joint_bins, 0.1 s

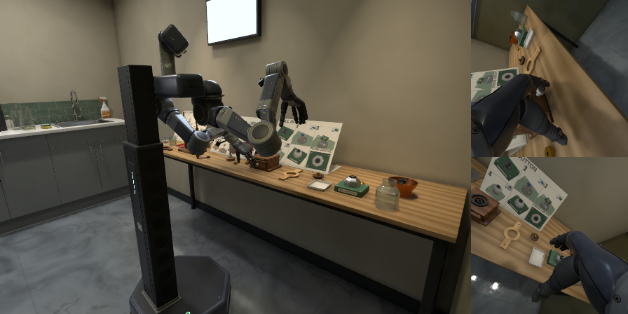R joints 86 79 -44 112 83 -102 17, 382 -385 319, 0 0 -100, 100 0 0, 96, tips 15 -12 123, 21 106 124, 4 106 125, -13 107 122, -28 104 102. L joints -73 57 92 96 -16 -88 -116, 471 -14 40, 34 3 -94, -8 100 0, 96, tips 15 12 123, 24 -106 124, 7 -106 125, -10 -40 66, -21 -39 59. Torso joints 542. Base. Camera -517 -1046 473, 64 72 -27, 75 -67 -3

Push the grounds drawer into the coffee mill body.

128 128 128 128 128 128 128 255 128 128 128 128 128 128 128 128 128 128 128 128 128 128 128 131 128 126 125 128 128 128 255 128 128 128 128 128 128 128 128 128 128 128 128 128 128 128 128 128 128 128
